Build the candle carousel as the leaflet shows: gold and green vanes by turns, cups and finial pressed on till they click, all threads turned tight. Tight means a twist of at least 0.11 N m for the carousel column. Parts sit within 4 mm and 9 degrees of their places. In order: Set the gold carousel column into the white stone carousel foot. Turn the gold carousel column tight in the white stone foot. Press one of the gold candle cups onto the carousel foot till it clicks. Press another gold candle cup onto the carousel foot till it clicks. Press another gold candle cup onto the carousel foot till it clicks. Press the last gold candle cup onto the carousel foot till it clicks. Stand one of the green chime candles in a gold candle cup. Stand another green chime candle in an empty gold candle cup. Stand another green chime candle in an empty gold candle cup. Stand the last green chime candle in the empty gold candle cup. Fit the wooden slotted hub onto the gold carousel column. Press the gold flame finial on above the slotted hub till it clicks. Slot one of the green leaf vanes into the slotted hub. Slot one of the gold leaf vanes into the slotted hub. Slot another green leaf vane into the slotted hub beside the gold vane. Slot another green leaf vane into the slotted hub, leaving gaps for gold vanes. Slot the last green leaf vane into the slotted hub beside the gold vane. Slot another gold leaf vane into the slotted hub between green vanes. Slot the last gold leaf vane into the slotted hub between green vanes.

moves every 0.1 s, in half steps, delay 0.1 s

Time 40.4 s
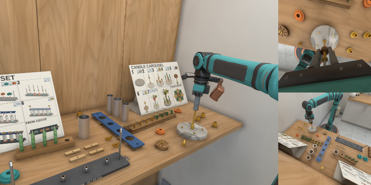C519 R576596491500600500545500589025

R502496499500546500500
R502496499500544500500
R503496497500542500500
R503496497500528500500
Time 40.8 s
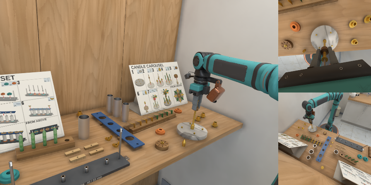C519 R576596491500600500570500571025

hold
R501496498500504500500
hold
hold
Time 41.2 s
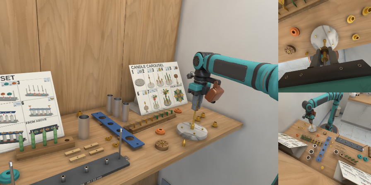C519 R576596491500600500579500562025

R501496498500498500510
R501496498500498500508
hold
hold
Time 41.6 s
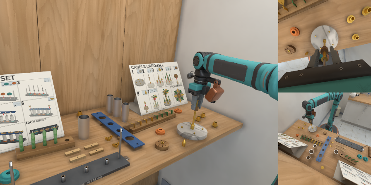C519 R576596491500600500578500562035

hold
R502498497500490500500
R502500497500472500500
R501500498502434501500
